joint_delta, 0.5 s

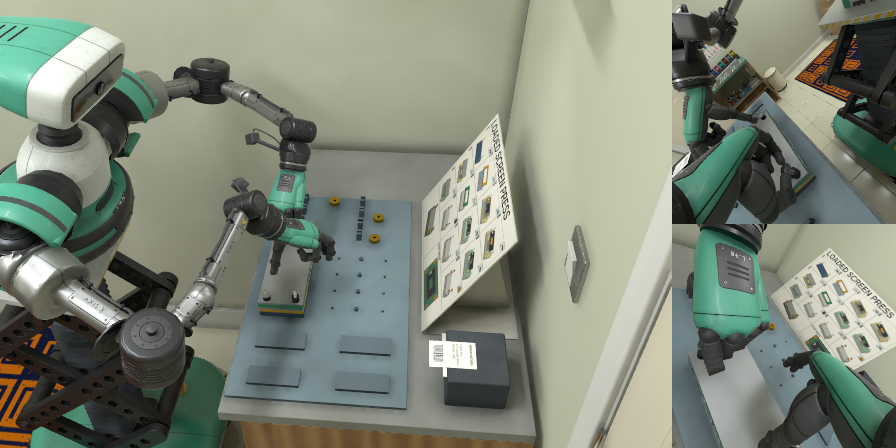R joints 85 32 -83 114 49 -71 56, 483 35 96, -1 0 -100, 87 50 -1, 96, tips 15 -12 123, 24 106 124, 6 106 126, -10 40 66, -21 39 59. L joints 66 63 -62 113 107 -72 -58, 423 153 79, 0 0 -100, 17 99 0, 4, tips 18 -33 106, 18 -61 107, 6 -43 68, -10 -41 60, -21 -40 55. Torso joints 220. Base. Camera 680 -966 1080, -9 75 -66, 99 10 -2

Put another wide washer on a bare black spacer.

Rt500500500i500500500m500499500r500500499l500500499 L480497492492486517485497t500498499i500502499m500500500r500500500l501500500
